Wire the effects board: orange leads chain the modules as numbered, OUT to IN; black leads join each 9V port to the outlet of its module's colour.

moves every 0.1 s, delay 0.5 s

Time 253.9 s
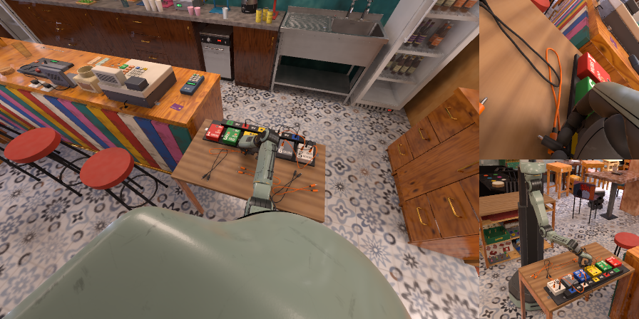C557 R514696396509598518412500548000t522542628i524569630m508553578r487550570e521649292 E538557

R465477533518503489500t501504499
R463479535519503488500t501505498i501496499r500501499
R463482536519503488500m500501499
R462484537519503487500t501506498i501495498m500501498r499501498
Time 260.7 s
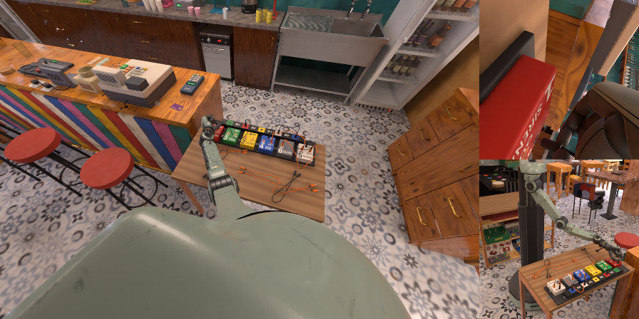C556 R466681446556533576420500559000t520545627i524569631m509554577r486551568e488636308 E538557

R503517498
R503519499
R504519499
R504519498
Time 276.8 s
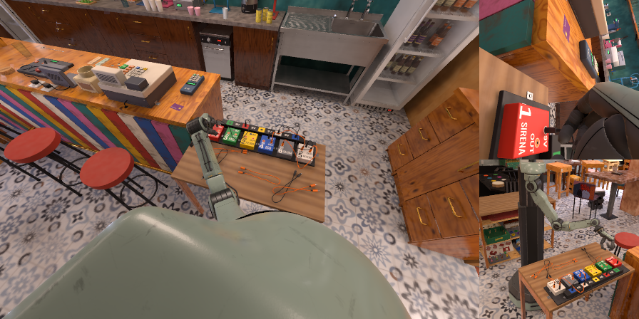C557 R466671414548583530449498586008t522537629i524575630m508552590r487548580e489644298 E538557

R516510455493514513500
R512508466495511510500
R508506479497507506500
R504504491
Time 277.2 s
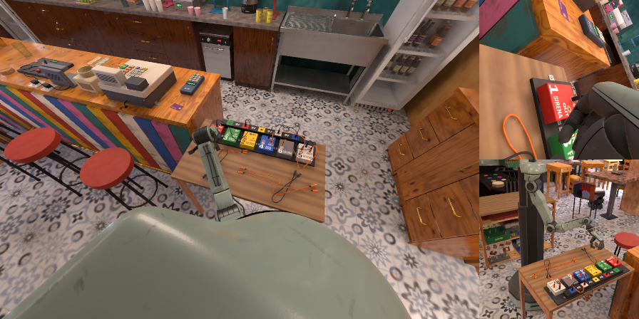C557 R472676390532594509468502595008t522537629i524575630m508552590r487548580e495652285 E538557

R502502498499502501500
hold
hold
R499500504500496500500t500501500
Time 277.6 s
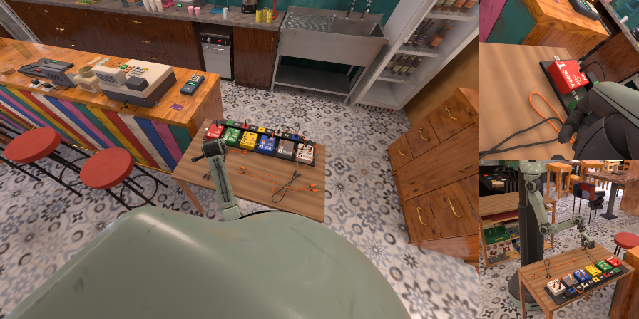C556 R476680372515599498484505599008t522537629i524575630m508552590r487548580e501658272 E538557

R496500510500491501500i500499500
R492501518500484502500
R490501525500478503500t500501500
R489501528500475503500
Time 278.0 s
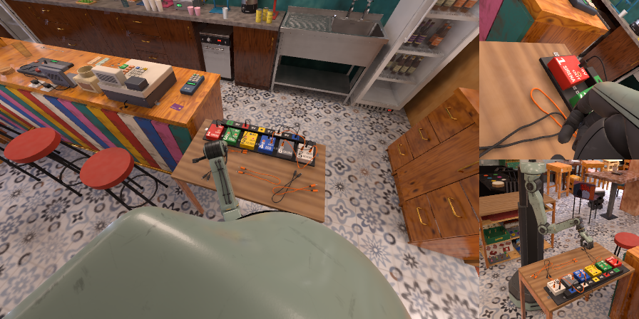C557 R477680371513599496486506599008t522537629i524575630m508552590r487548580e503658270 E538557

R487501530500474504500
R487501531500474504500
R488500531500473504500
R488501530499474504500
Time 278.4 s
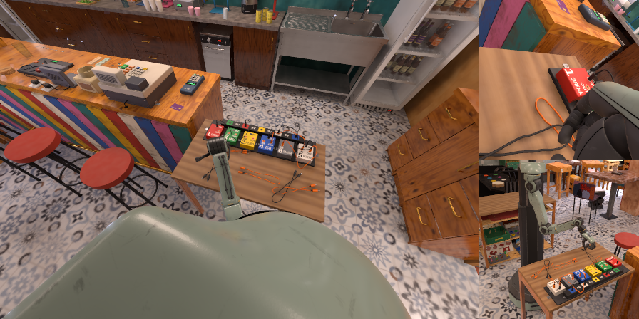C556 R474681377512599498468506595007t522538629i524575630m508552590r487548580e503657274 E538557

R488501529499476503500
R489500526499478503500
R491500522499480503500
R492500520499483502500
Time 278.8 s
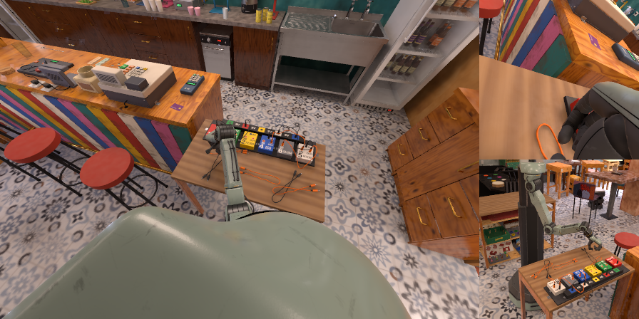C557 R468681390507600501433504575006t522538629i524575630m508552590r487548580e503652288 E538557

R493499516499487502500
R495499511500490502500
hold
R500499501
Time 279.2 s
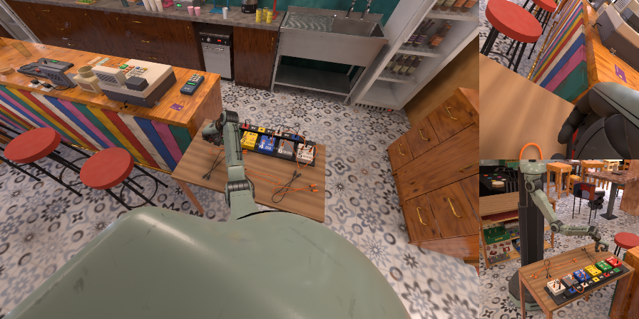C557 R463682402503600500411502546006t522538629i524575631m508552590r487548580e503640306 E538557

hold
hold
R499505499500501500500
R497510497500503500500
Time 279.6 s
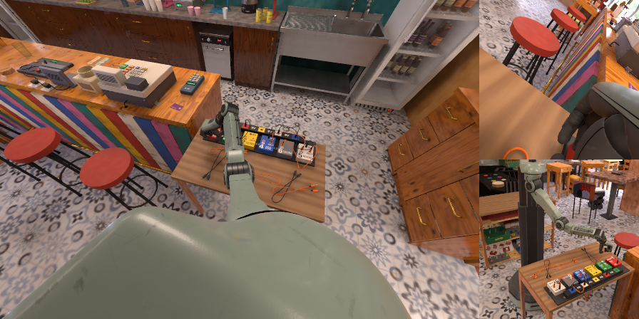C557 R460682408500600499404500528006t522538629i524575631m508552590r487548580e502628319 E538557

R495517494500506500500
R493523492500508500500
R492526491500508500500
R492525493501508500500
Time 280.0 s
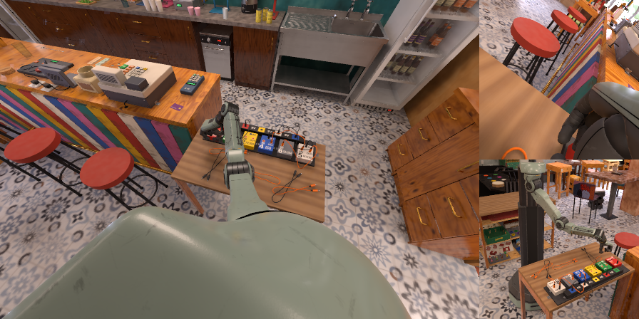C557 R460682408500600500404500529006t522538629i524575631m508552590r487548580e502628319 E538557

R495522495501506500500
R497517496500503500500
R498513498
R499511499
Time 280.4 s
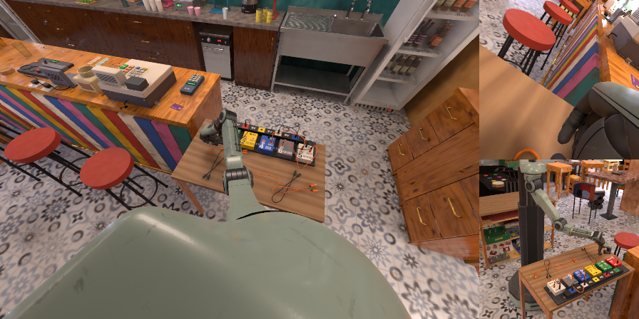C557 R458690405500600499407500538006t522538629i524575631m508552590r487548580e501632315 E538557

R500507500
R500504500
hold
hold
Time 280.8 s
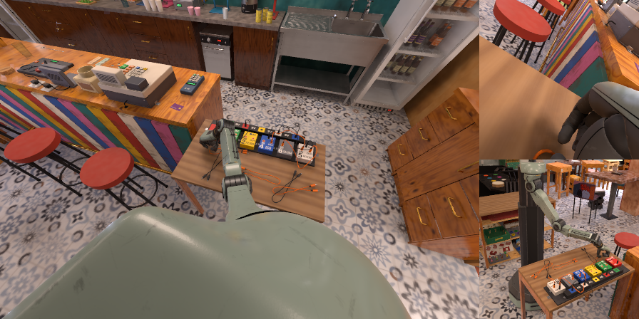C557 R456699403500600499410501544006t522538629i524575631m508552590r487548580e500637310 E538557

Ri500499500
Rt500504500i500496501
hold
R501501500t500504500i500496501
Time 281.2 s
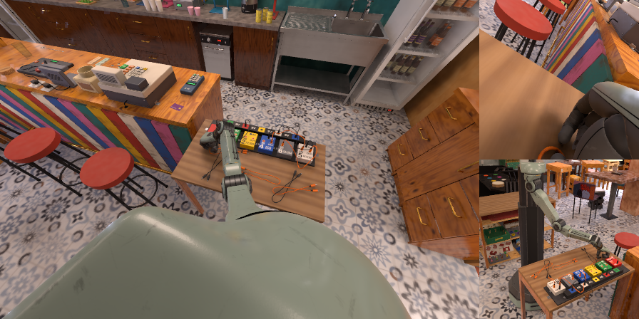C557 R455702403500600500410500544006t522538629i524574630m508552590r487548580e500637310 E538557

Rt500503500i501495500
Rt500503500i501495500
Rt500503500i501495500
Rt500504500i500496501
Rt500504500i500496501
Rt500504500i500496500
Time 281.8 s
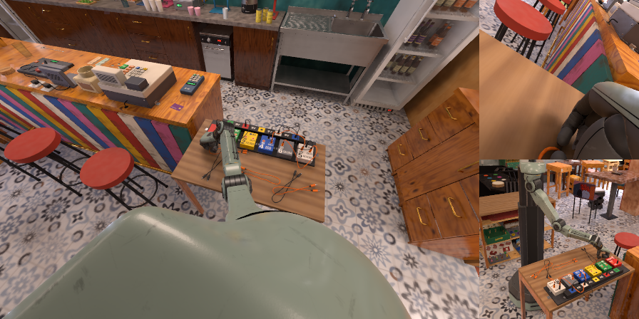C556 R455702403500600500410500544000t522542629i524571631m508552590r487548580e500637310 E538557

Rt500505499i500495499
Rt500502498i500498499
Rt501505497i501496498m500500499r500500499
R501501500t501508496i501493496m500499496r500500496
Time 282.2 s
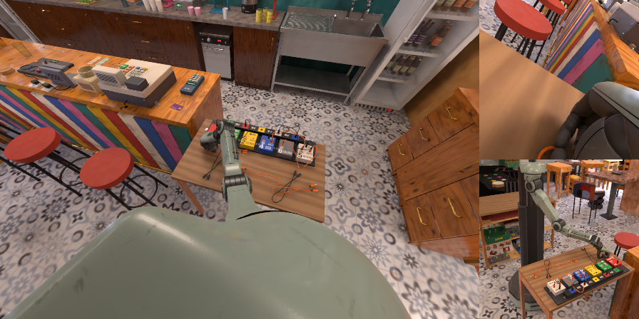C557 R456702403500600500410500544000t522546629i525565630m508552590r487548580e500637310 E538557

R502497500502500499500t502509495i502491495
R504491499505500498500t501509495m500500496r500500496
R506480499509500496500m500500496r500500497
R509472499511500494500m500500496r500500497
R512466498513500493500m500500496r500501497
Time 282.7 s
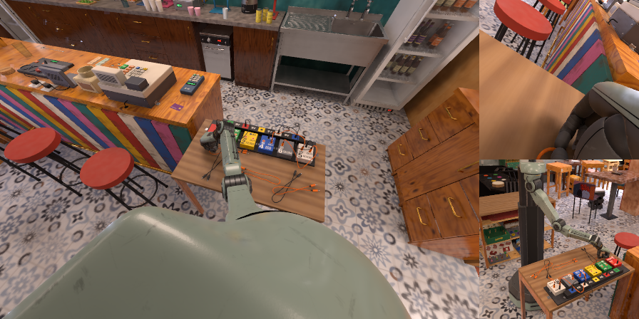C556 R455702403500600500410500544000t522546630i525564631m508552589r487548580e500637310 E538557

R515463499514500493500m500500496r500501497
R518461500513500493500m500500496r500501497
R520461500512500493500m500500497r500501497
R521461500510500494500m500501498r500501497
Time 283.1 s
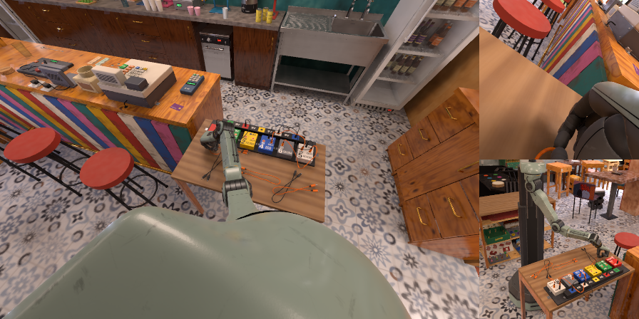C557 R457698403503600507410500544000t522547630i526563631m508552584r487548574e500640305 E538557

R521462501509500495500m500501498r500501498
R521461502508500495500m500502498r500502499
R521462501506500496500
R521461501504500498500
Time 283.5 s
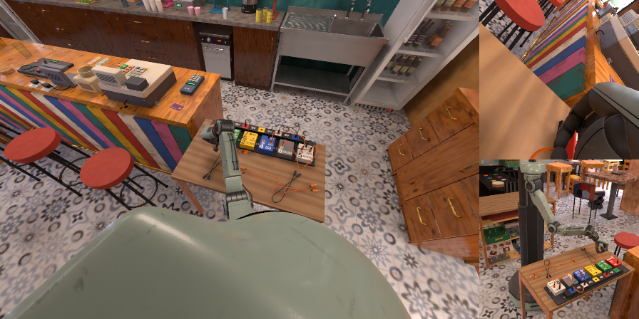C557 R464681404513595528410499545000t523547630i526563631m508552579r487549571e501647297 E538557

R520460501
R520460502500501499500
R521461502
R518464501
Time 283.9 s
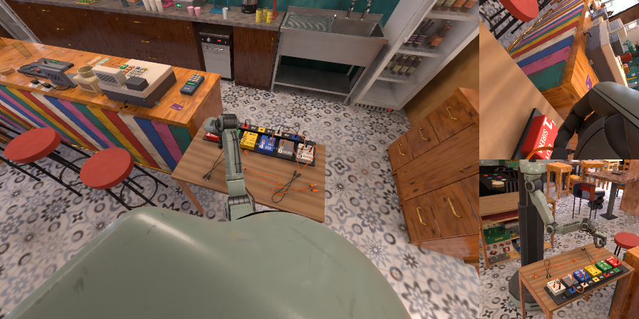C557 R474664404520589541410500544000t523547630i526563631m508553576r487551568e503648295 E538557

R516469501
R511478500
R507486500
R503493500
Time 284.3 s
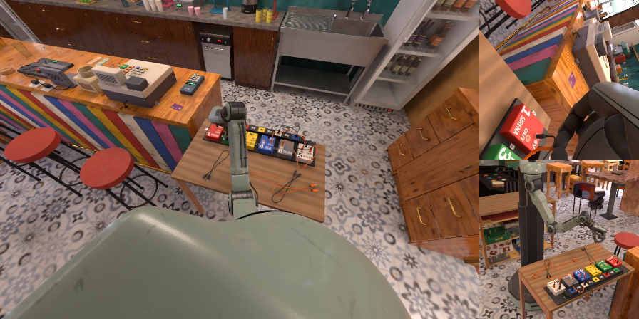C557 R483646405522587545411500545000t523547630i526563631m508554576r487552568e506645300 E538557

hold
R500499500
hold
R500500500
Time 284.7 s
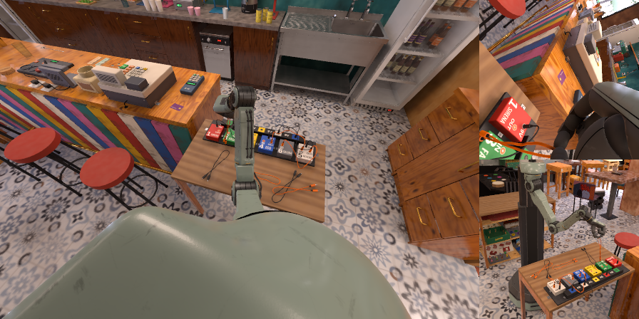C557 R490633405522587545411500545000t523547630i526563631m508554576r487552568e509640308 E538557

hold
hold
hold
hold
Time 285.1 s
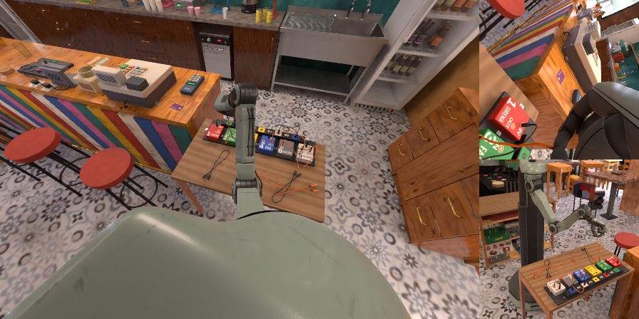C557 R491631405523587544411500545000t523547630i526563631m508554576r487552568e509639309 E538557

hold
hold
hold
hold
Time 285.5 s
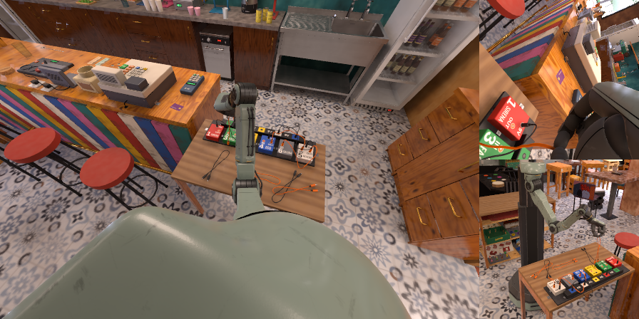C557 R491631405523587544411500545000t523547630i526563631m508554576r487552568e509639309 E538557

hold
hold
hold
hold
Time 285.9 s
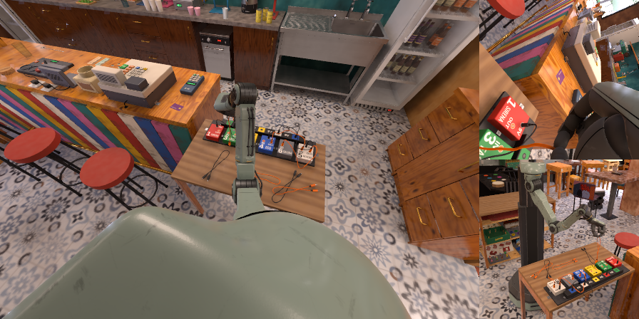C557 R491631405523587544411500545000t523547630i526563631m508554576r487552568e509639309 E538557

hold
hold
hold
hold
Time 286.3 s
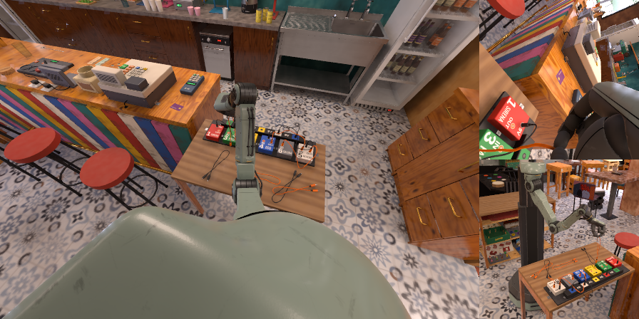C557 R491631405523587544411500545000t523547630i526563631m508554576r487552568e509639309 E538557

hold
hold
R503500496501498500500
R507500490502496499500
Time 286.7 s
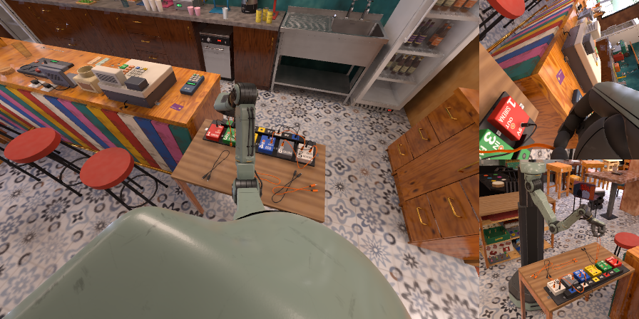C557 R491631405523587544411500545000t523547630i526563631m508554576r487552568e509639309 E538557

R514500482503493499500
R520500475504490498500
R524501469505487498500
R526503466506485498500
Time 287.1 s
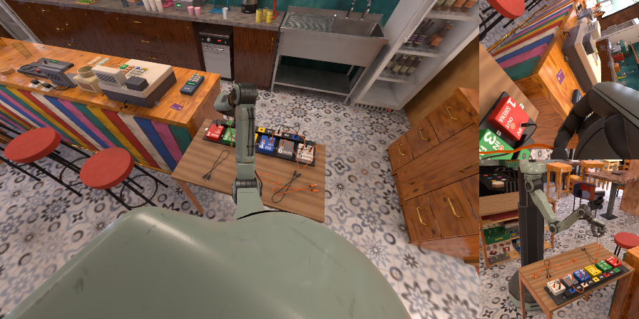C557 R491631405523587544411500545000t523547630i526563631m508554576r487552568e509639309 E538557

R528508466506485498500
R528513469505486499500
R529518475504490499500
R531521480502493499500
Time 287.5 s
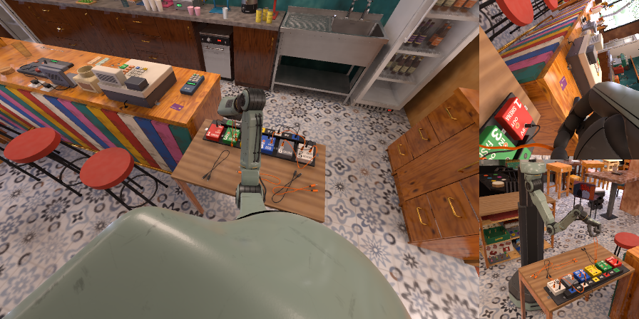C557 R496631398519584551406500535000t523547630i526563631m508554576r487552568e513643303 E538557

R533522484500496500500
R534523488498499500500
R535523491497501500500
R535524492496502500500
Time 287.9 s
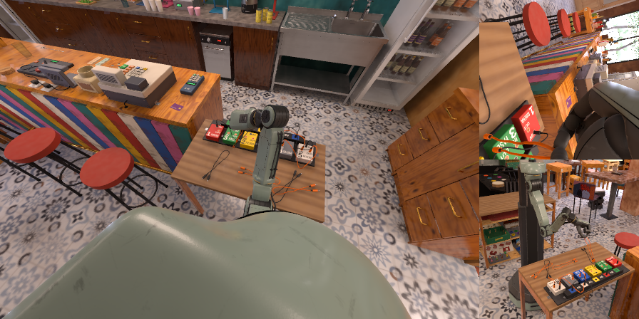C557 R507634385509578562401500514000t523547630i526563631m508554576r487552568e522649292 E538557

R533526493495502500500
R531528495495502500500
R530530496494503500500
R528532496493503500500
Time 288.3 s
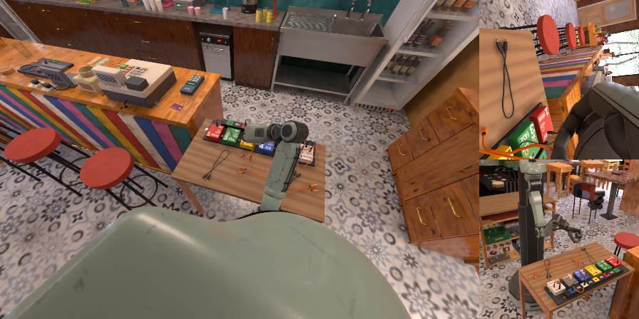C557 R522643377505577564400500507000t523547630i526563631m508554576r487552568e527653283 E538557

R526534496493503500500
R524534496492503501500
R523535497491503501500
R524535497491503501500
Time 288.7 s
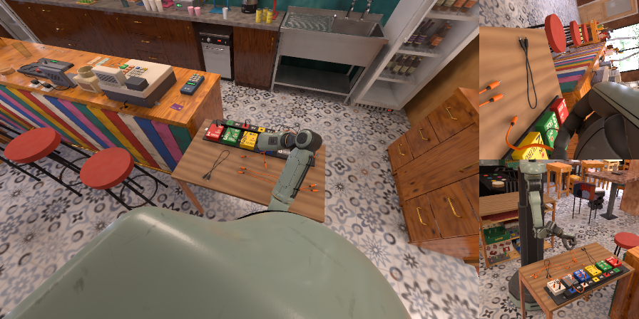C557 R536655374505581559400500509000t523547630i526563631m508554576r487552568e531654279 E538557

R524535497490503501500
R524535498488504501500
R524533498486504502500
R523531498485504503500
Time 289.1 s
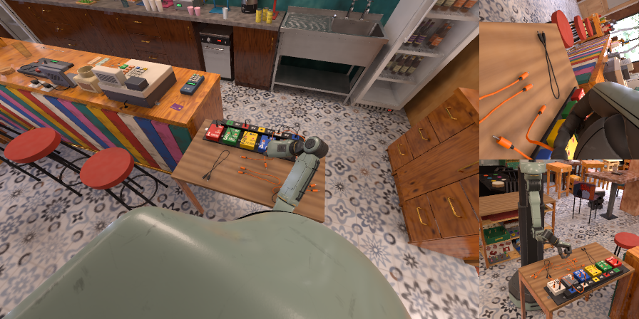C557 R548670372506587549401499514000t523547630i526563631m508554576r487552568e534654278 E538557

R521526498485504503500
R517521499486503502500
R511514499489502502500
R506507499493502501500
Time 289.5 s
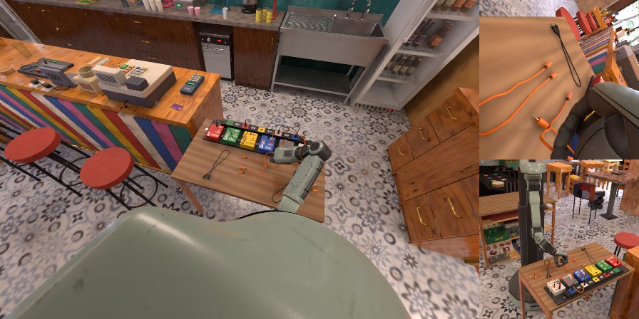C557 R559687371506594534402500518000t523547630i526563631m508554576r487552568e538651282 E538557

R503502499496501500500
R501500500
hold
hold
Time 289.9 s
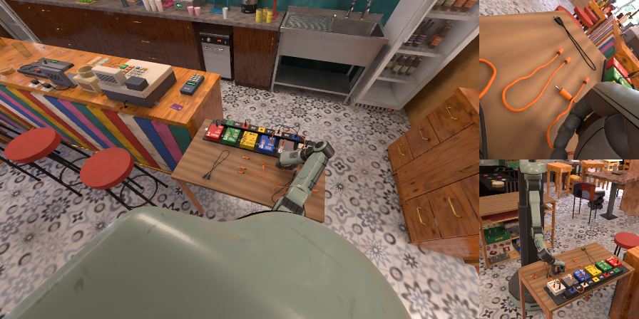C557 R568699369503599512403500524000t523547630i526563631m508554576r487552568e546644291 E538557

R500499500t501509496i501492496
R500498500t500500504i498501505m500499503r500499502
R500496500t499481515i495522516m500498509r500497507
R500495500t499465517i495538517m500499509r500498508
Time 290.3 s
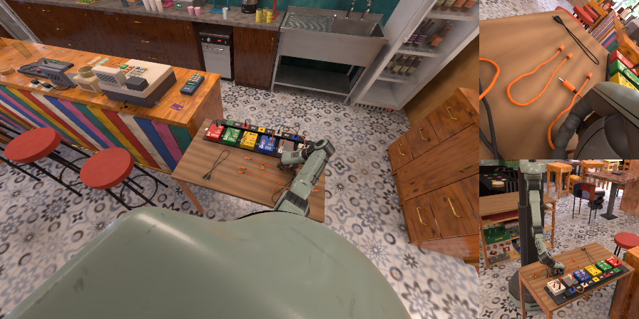C557 R570701368501600504403500525000t523547630i526563631m508554576r487552568e549641294 E538557

R500495500t499466513i496538513r500499507
R499500499t496471506i497535506m500500506r500499506
R499502500t499480501i498531500m500500505
R498501501t499493500i499525498
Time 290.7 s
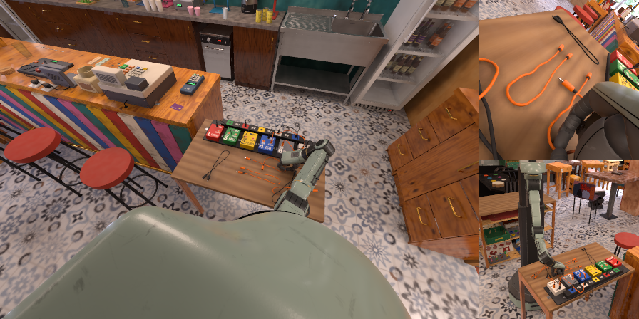C557 R570701368502600505403500525000t522546631i525563632m508554576r487552568e549641294 E538557

R499499500t500497500i500506500
Rt500507501i501485502m500500499r500500499
Rt500512501i501476502m500500496r500500496
Rt500500499i500499500m500500501r500500501
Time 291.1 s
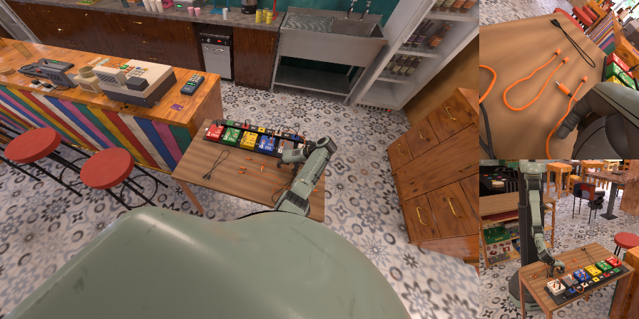C556 R570697369501600505403500525045t521511649i520597650m508552586r487549577e549640295 E538557

Rt500499499i500505499m500500502r500500502
Ri500504499
Rt500503500i500491500m500500499r500500499
Rt500501500i500498500m499500500r500500499
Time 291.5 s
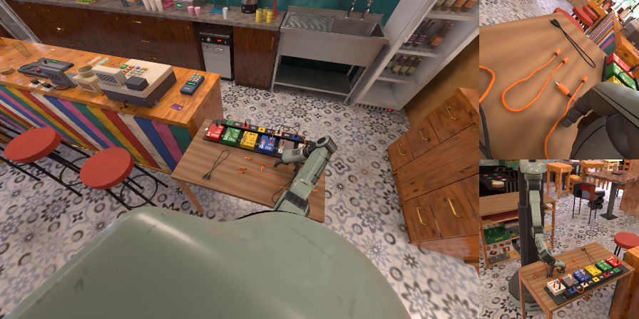C557 R570697368502600505403500525060t519504649i519613650m508553589r487548580e549641294 E538557

Rm499500500r500499500
Rt500499500i500503500m500500501r500500501
R500498500
R500496500
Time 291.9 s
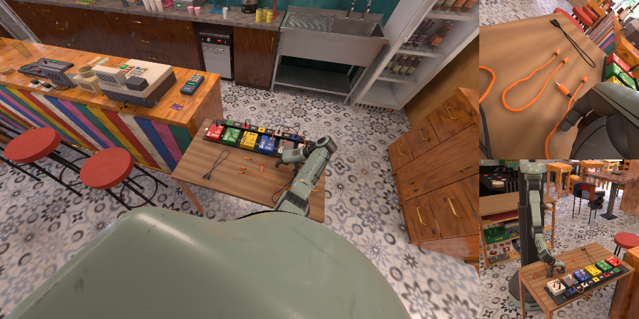C557 R570697368502600505403500525054t520507649i520607650m508552590r487548580e549641294 E538557

R500493500
R500491500
R500491500
R500494500
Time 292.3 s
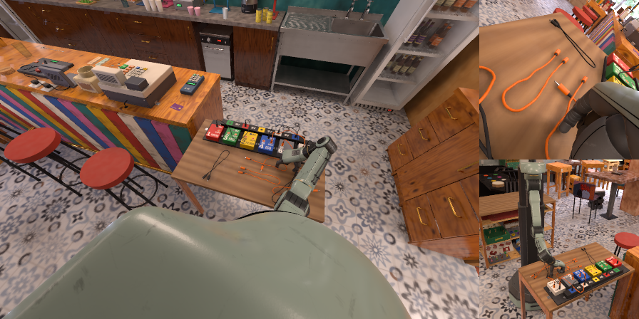C557 R570697368502600505403500525051t520508649i520605650m507552590r487548580e549641294 E538557

R500497500
hold
hold
hold
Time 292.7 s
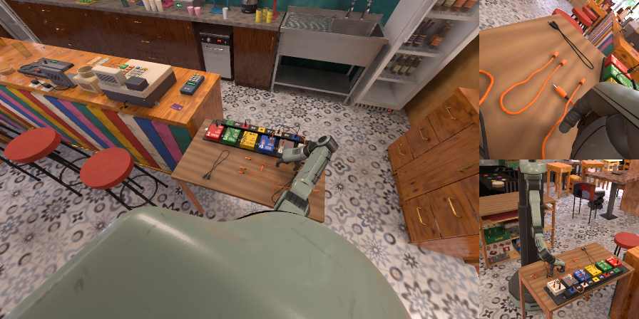C557 R570694368502600505403500525052t520508649i520605650m508552590r487548580e549641294 E538557

R500495500t500504497i500496499
R499490501t500509490i500493493
R495485505500500501500t502512483i501491488
R490482512500501502500t502510484i502491484
R480483521499501504500t502508489i502491487
